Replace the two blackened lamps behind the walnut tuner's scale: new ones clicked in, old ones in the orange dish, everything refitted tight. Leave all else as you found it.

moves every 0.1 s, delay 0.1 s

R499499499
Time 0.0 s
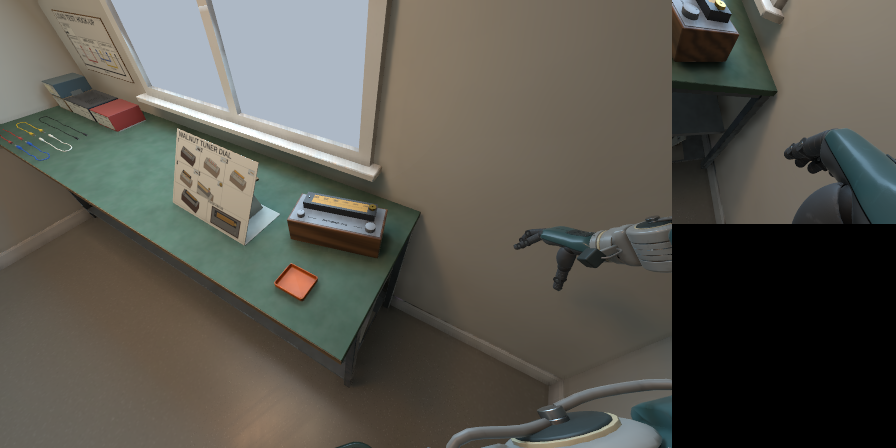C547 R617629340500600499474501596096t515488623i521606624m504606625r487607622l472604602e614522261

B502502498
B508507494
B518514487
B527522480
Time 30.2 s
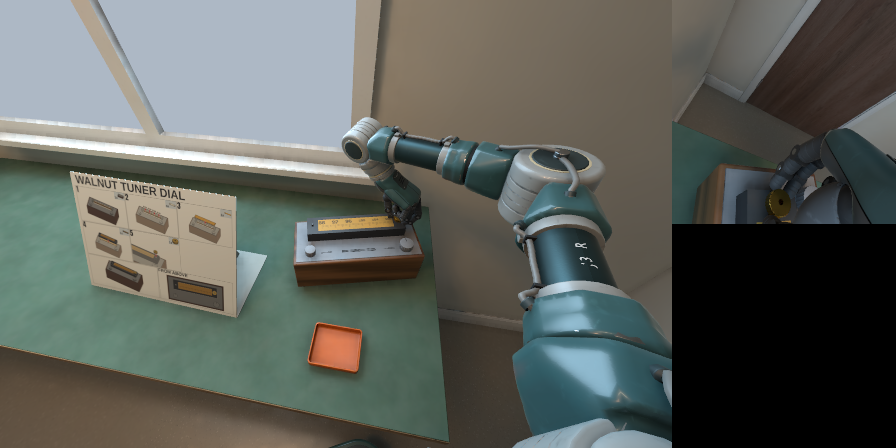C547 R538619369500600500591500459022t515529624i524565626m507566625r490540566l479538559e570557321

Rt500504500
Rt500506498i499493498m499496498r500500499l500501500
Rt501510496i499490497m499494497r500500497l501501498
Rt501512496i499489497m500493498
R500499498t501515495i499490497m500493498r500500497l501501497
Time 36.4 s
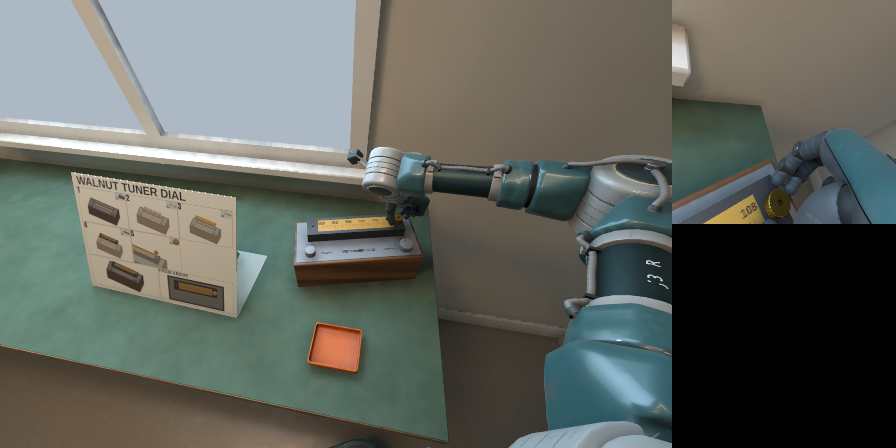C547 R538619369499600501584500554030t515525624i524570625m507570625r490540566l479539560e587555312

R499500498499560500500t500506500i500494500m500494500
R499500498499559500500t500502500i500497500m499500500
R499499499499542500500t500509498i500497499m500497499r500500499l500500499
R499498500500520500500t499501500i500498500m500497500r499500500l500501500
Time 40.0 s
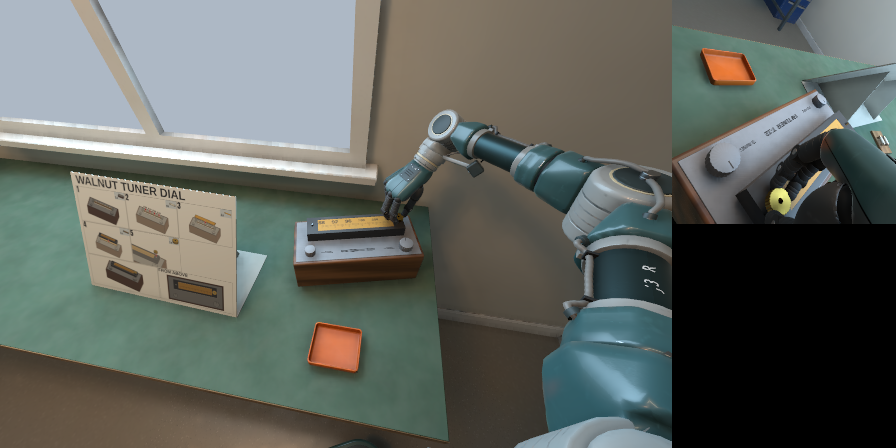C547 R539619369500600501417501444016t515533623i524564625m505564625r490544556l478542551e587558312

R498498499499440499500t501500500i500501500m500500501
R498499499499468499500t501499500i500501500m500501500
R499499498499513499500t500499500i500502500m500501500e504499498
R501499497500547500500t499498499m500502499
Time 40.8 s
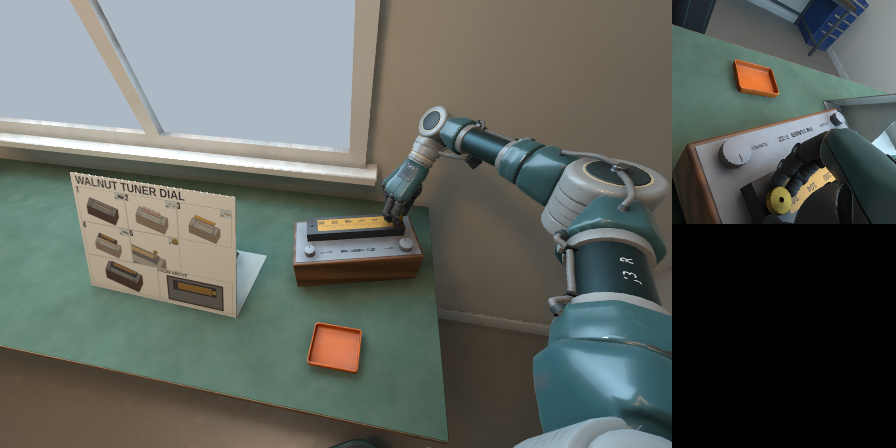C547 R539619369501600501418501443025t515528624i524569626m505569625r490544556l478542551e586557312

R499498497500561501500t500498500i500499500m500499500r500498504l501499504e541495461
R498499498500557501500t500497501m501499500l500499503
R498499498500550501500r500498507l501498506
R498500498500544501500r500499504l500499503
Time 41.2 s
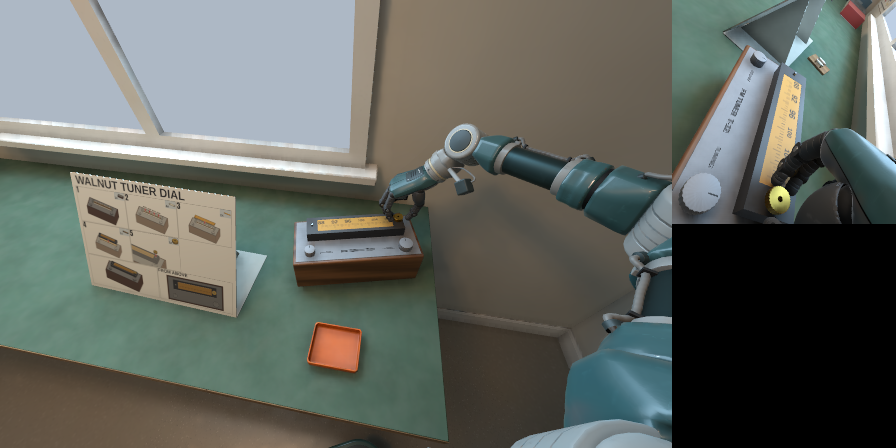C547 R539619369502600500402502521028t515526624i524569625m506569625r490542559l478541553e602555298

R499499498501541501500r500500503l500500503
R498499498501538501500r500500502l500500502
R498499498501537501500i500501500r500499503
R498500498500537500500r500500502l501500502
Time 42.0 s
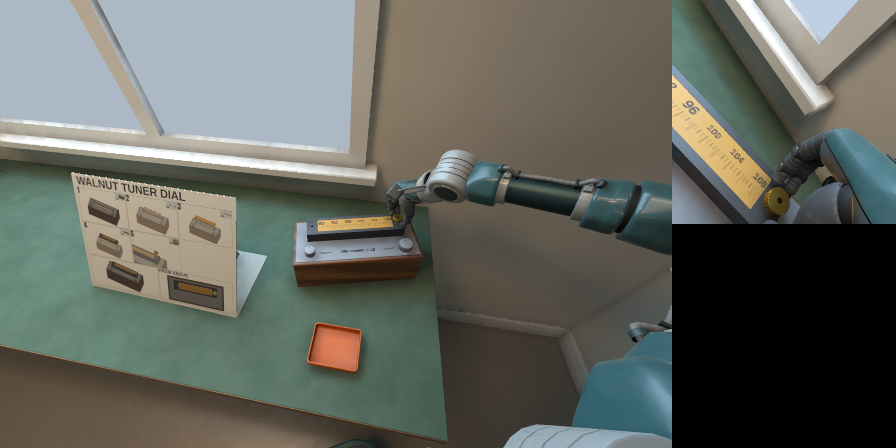C547 R538619369500600500475500597030t515525624i524570625m506569625r490541566l479540559e606551292

R499499500500556500500
R498499500500559499500
R498500499500560499500e459498538
R498500499499560499500
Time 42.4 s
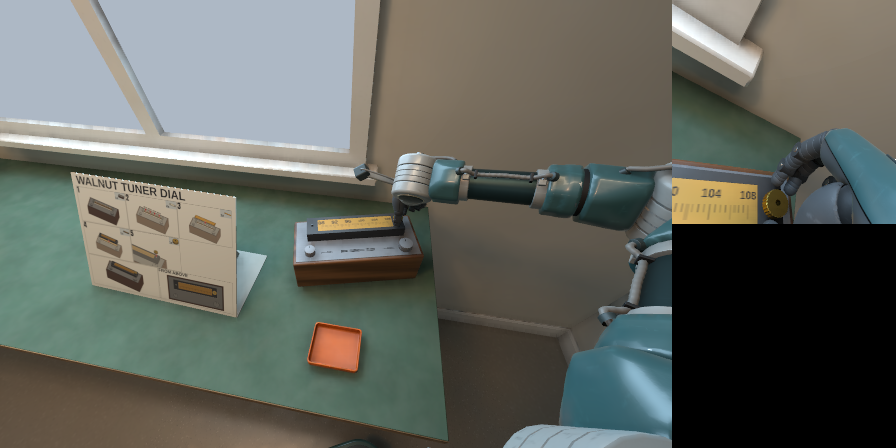C547 R538619369499600500546500589030t515525624i524570625m506569625r490541566l479539559e596550304

R499499499499561499500
R498499498499561500500e458506527
R498500498499561500500t500505500i500495500m500496500e460498522
R498500498499560500500m500495500e458487520
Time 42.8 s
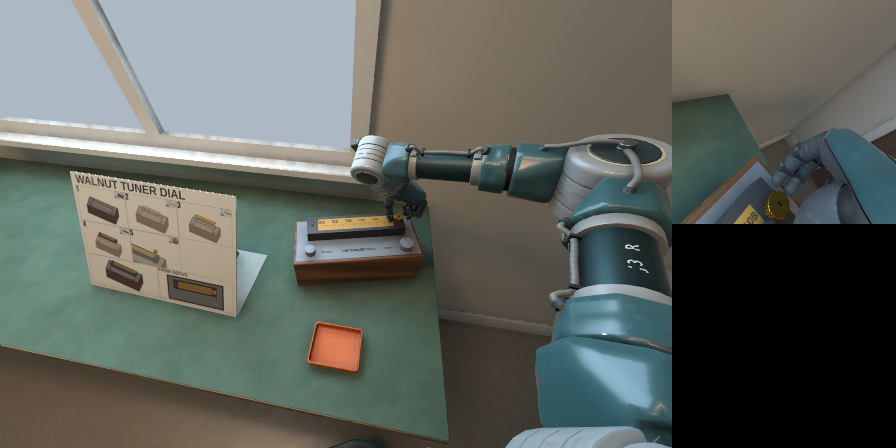C547 R539618369500600501597500526030t515525624i524570625m506569625r490541566l479539559e580550316

R498499499499552500500t500505500i500494500m500495500e463482515
R499498499500531500500t500505500i500494500m500495500
Rt501502499i500498499m500499499
Rt502512496i499493498m500493497r500500498l500500499
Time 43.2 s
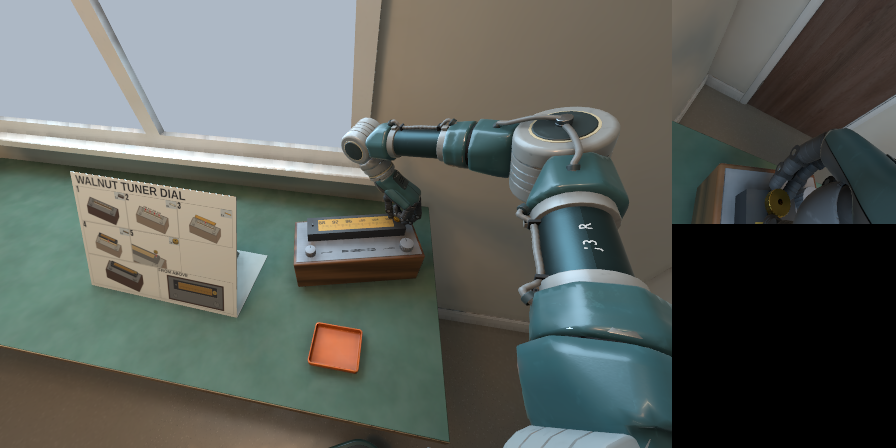C547 R539619369501600501592500460020t514530625i524564626m506565626r490541566l479539559e568545321

Rt503523492i498490496m499489495r500500497l500500497
Rt503528489i498487495m499488494
Rm499488495r500500497l501500497
R499498499i497487496m500487495r500500497
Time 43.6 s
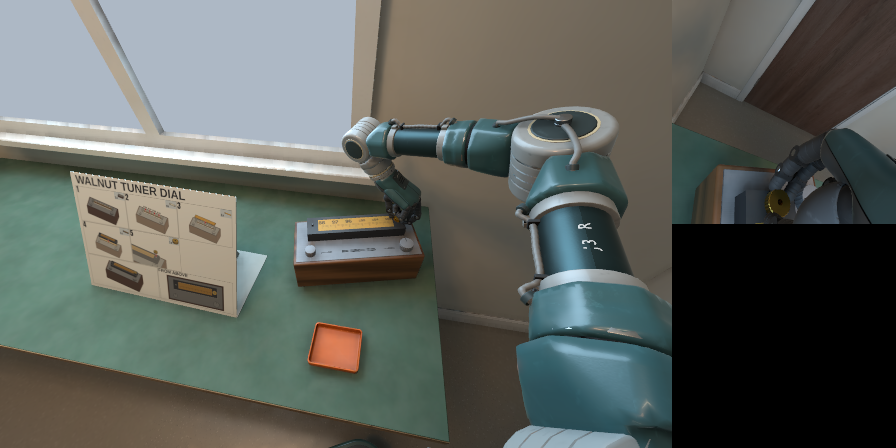C547 R538619369500600500591500459016t515531624i524563625m506563625r490541564l479540557e567545321

Rt502521493i497490497m500490497l500500498
R499498498t502518494i498491497m500491497r499500497l500500498
R499498498l500500498
Rr500501497l500501498
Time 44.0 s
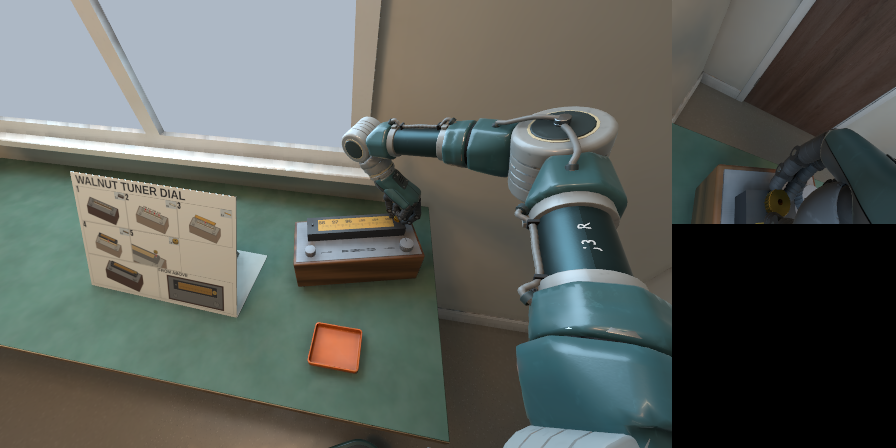C547 R538619369500600500591500459017t515532624i524563625m506563625r490540560l479540554e567545322

hold
R499498498500499500500
R499498498500482500500r500501498l500501499
R499498498500461500500
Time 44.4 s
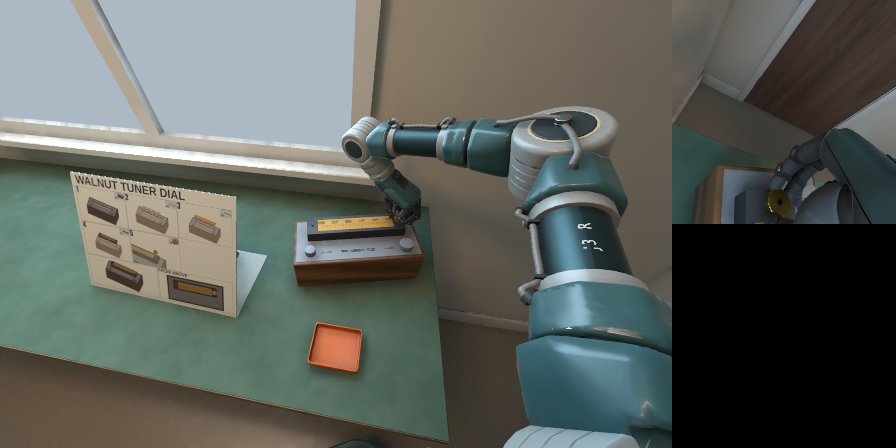C547 R538619369500600500591500459017t515531624i524563625m506563625r490541558l479541552e567545321

R500498498500446500500e525486487
R500498498500442500500t501521493i498489497m500490496r499501499l500501499
R500498498500442500500t501524491i498487496m500489495
R500498498501443500500t501526489i498486495m499488494e540496475
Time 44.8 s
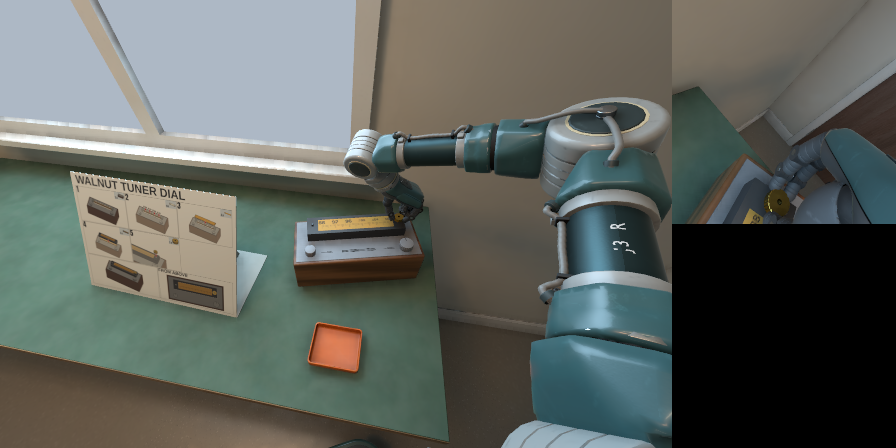C547 R538619369500600500597500523016t516531624i524563625m506563625r490542556l478542551e576541317

R500498498501443500500e544504470
R500498498500442500500
R500498499500442500500t501525490i497486495
R500498499501442500500
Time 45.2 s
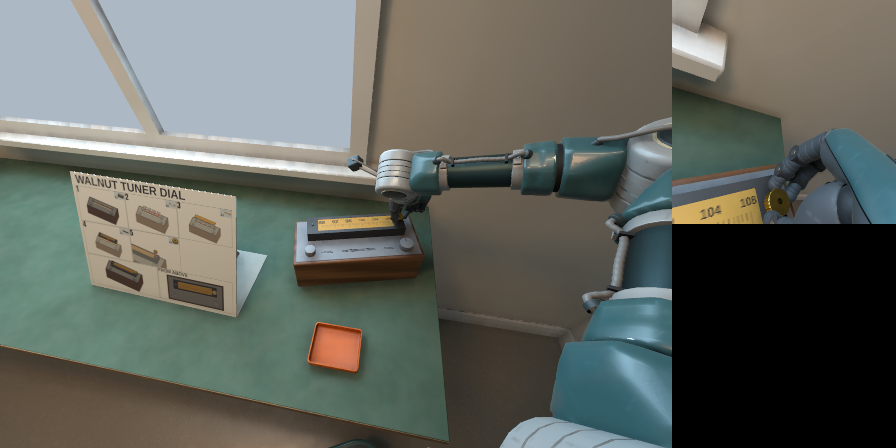C547 R538618368500600499552500586015t516532624i525563625m505562625r490543556l478542551e593542306

R500497499501447501500
R501498499500454501500e521504475
R500498499500458501500
R500498499500462501500
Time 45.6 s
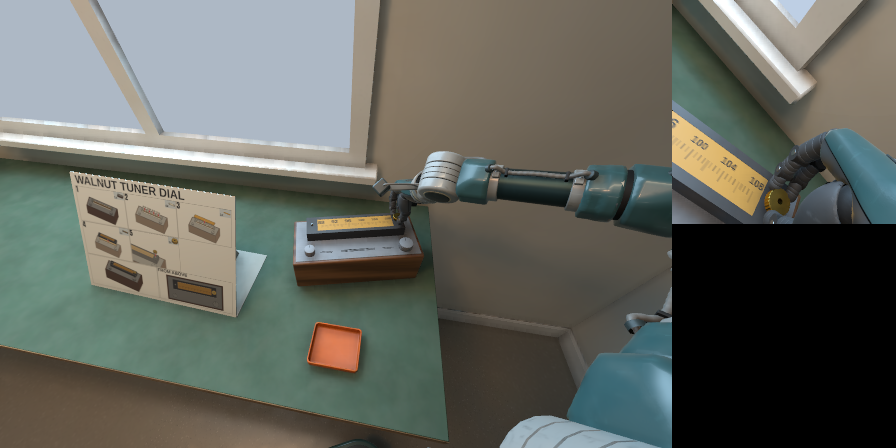C547 R538618368501600499481501598015t516532624i524563625m505563625r490543556l478542551e604545294

R500498499500465501500t500525490
R500497500500466500500e502509499
R500497500500465500500e500514502
R500498500500464501500e497520507
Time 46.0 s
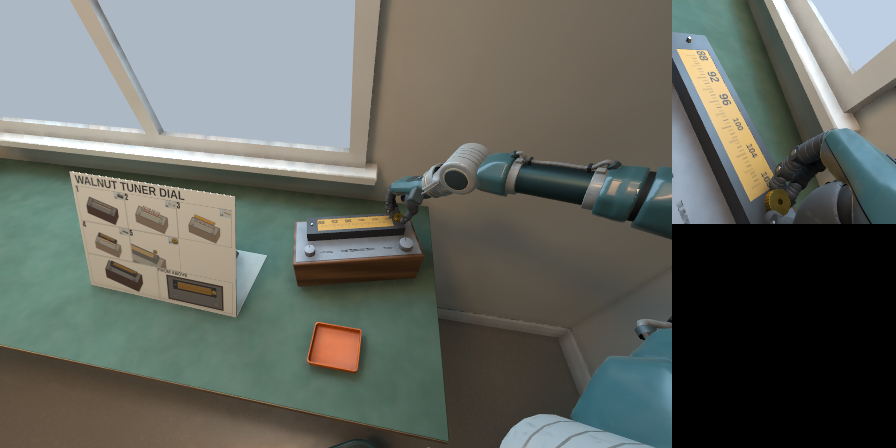C547 R539618368501600500435501576015t515532624i524563625m505563625r490543556l478542551e607547291

R500497500500463501500e494520511
R500497500500458500500
R499497500500451500500
R499497500500445500500t499524490
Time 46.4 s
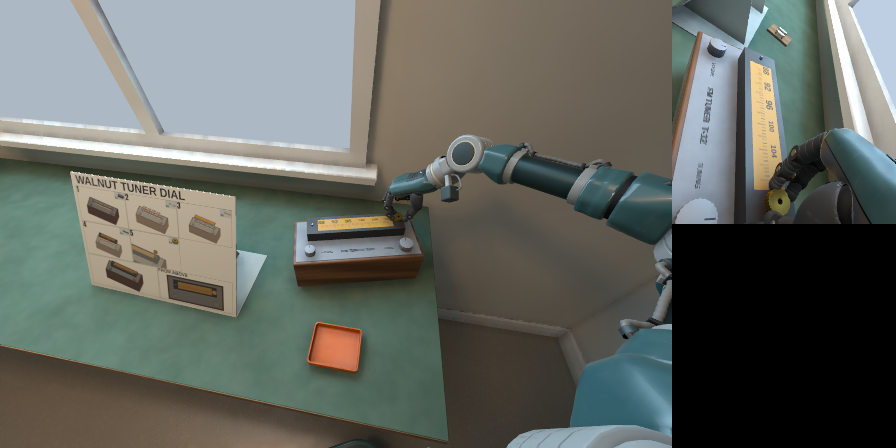C547 R539619369501600500406501534015t515533624i524563625m505563625r490543556l478542551e604554295

R499497500499442500500
R499497500499441500500
R498499499499441500500
R498498499499453500500t502524491m501486494e457501529
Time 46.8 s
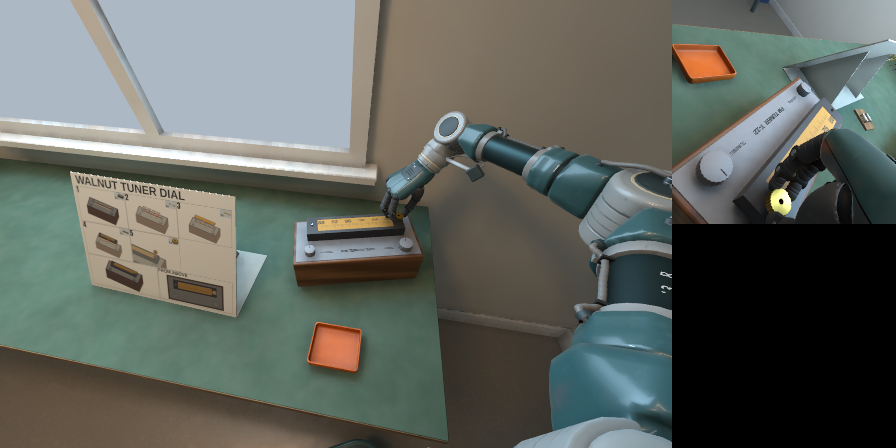C547 R539618369500600501409500458015t513533623i524563625m505564625r490543556l478542551e590557309

R498495499499475499500
R499494499
Rt503521492i497488496m499488495
Rt503517494i498491497m499490496
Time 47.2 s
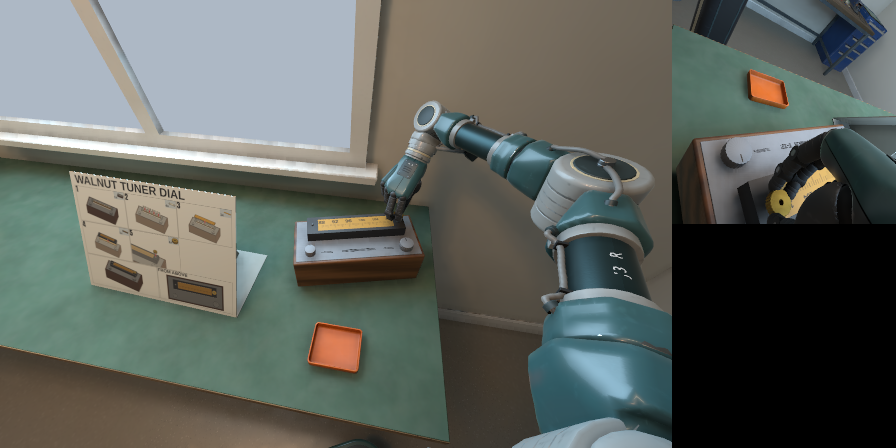C547 R539617369500600500434500425016t512532624i524562625m507564625r490543556l478542551e580557316

hold
R499499498
Rt503518494i498491497
R500496498
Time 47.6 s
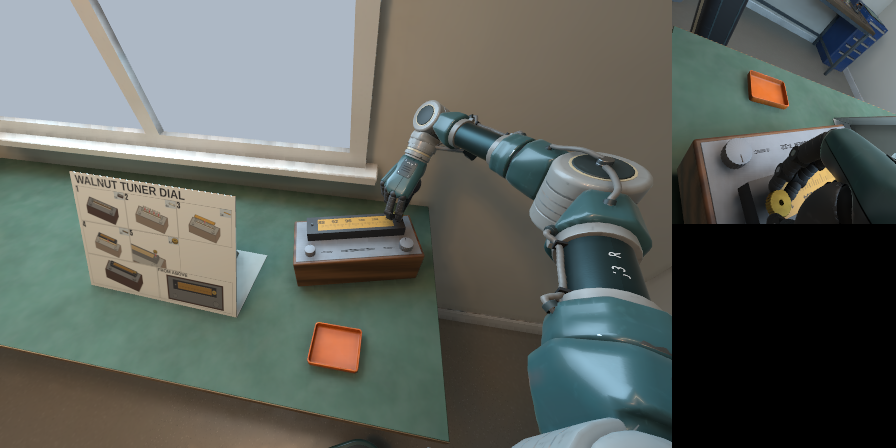C547 R539617369500600500434500425016t512532624i524562625m506564625r490543556l478542551e580557316

R502492500500502500500
R507487504500506500500
R514485508500512500500
R520485512500516500500
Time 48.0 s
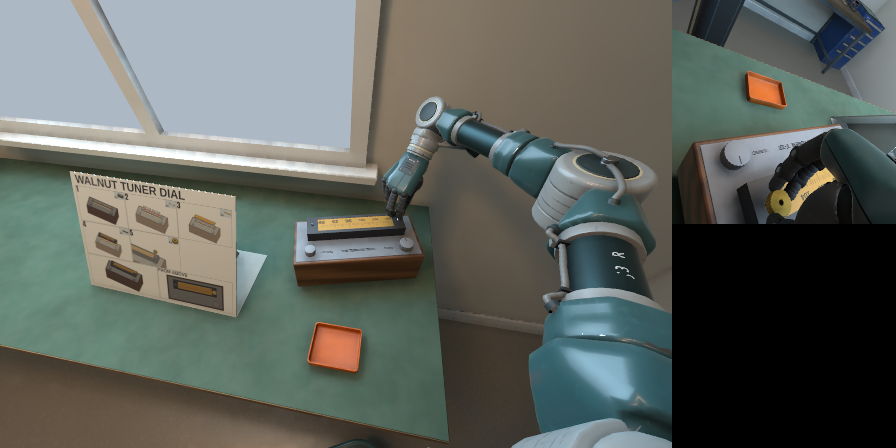C547 R540614370500600500432500427016t513532624i524562625m506564625r490543556l478542551e581556316

R523486515500518500500t504518494
R525489516501519500500
R525493517501520500500e502497500
R526497516500520500500e499498501
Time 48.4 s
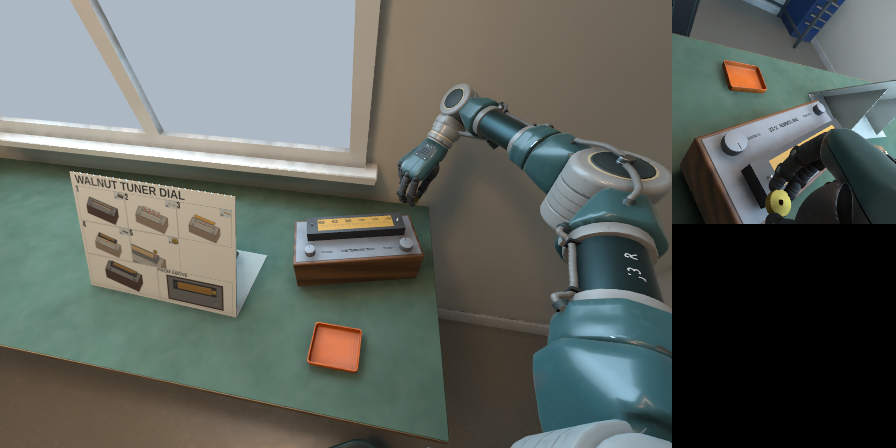C547 R549609376500600500416500445016t514532624i524562625m506563625r490543556l478542551e583555314

R525499517500519500500
R523503514500519499500
R519506512501518499500
R511505506501512499500
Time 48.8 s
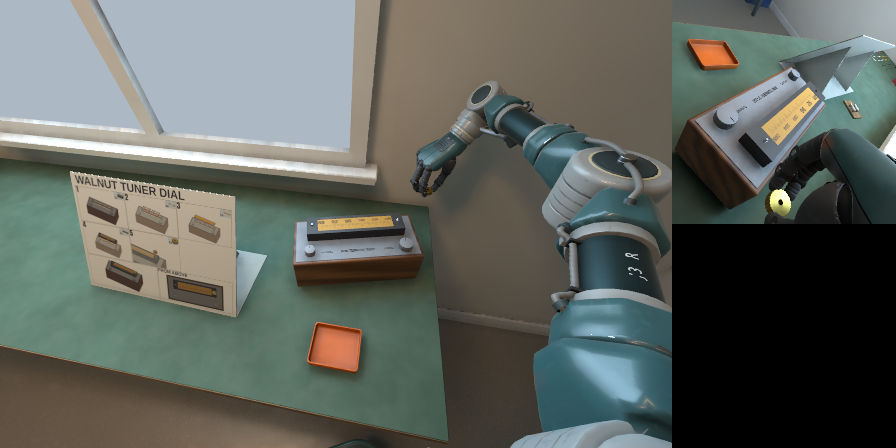C547 R559609384500600499405500470016t514531624i524562625m506563625r490543556l478542551e583555314

R504502501501505500500
R499499498
hold
hold
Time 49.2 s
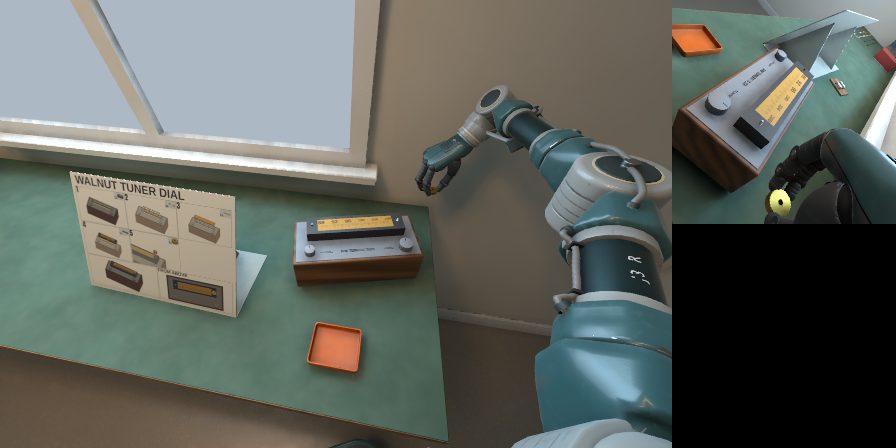C547 R562611386500600500402500480016t515531624i524562625m506563625r490543556l478542551e584555314

hold
R499511498500508500500
R499524499500515500500
R501532498500519500500t502519494i498489497m500490496
R500532498500520500500t502522492i497488496m500489495
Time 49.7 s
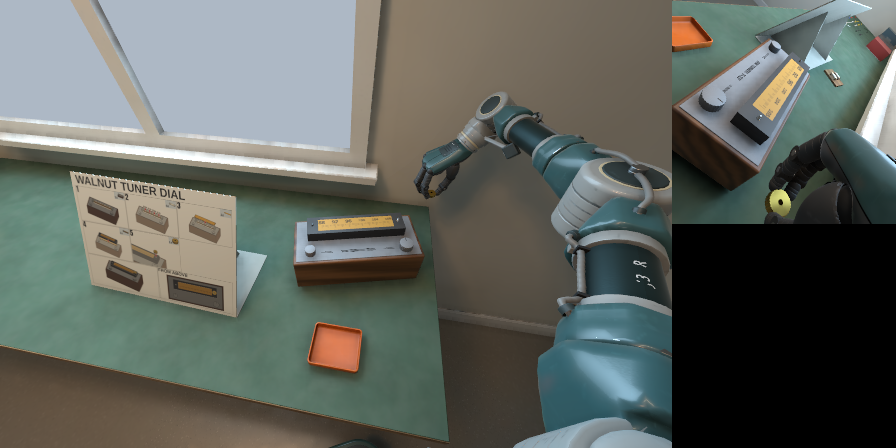C547 R562615386500600500401500490016t515531624i524562625m506563625r490543556l478542551e587557312

R499532498500520500500t503525491i497486495m500488495e514510487
R499532498501520500500t503526490m500487494e513508488
R499532498501520500500e511509490
R500532498500520500500e508511492
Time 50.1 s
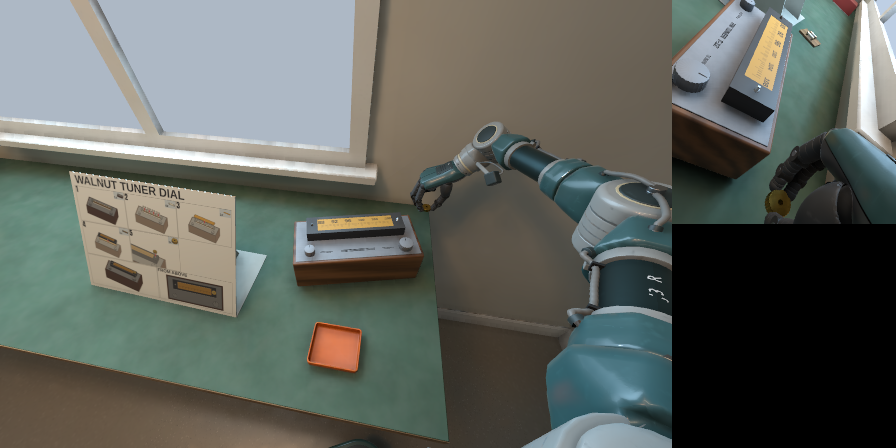C547 R562628386500600500401501517016t515532624i523562625m506563625r490543556l478542551e593561306

R499532498500519500500e506511493
R499532499501519500500e505510494
R499530499501518500500
R500528498501516500500
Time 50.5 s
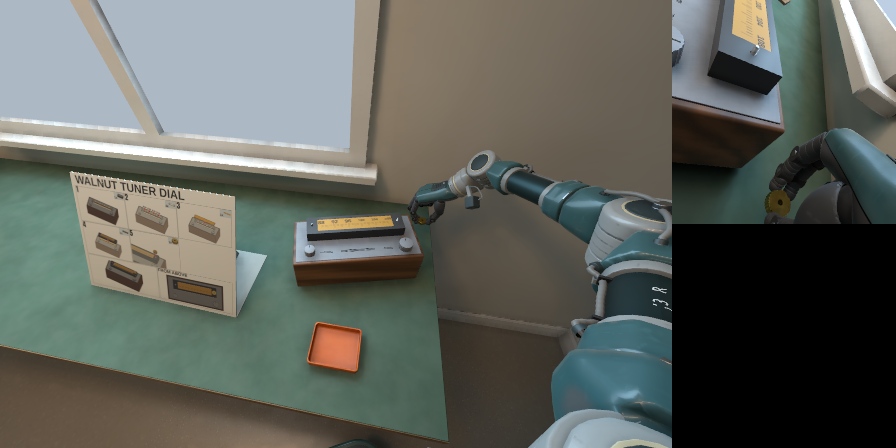C547 R562642386500600500410501543016t514531624i523562625m507563625r490543556l478542551e596565303

R500522498501511500500
R499517498
R498511499500502500500t502519494i498490497m499491497
R499507499t502518494m499492497
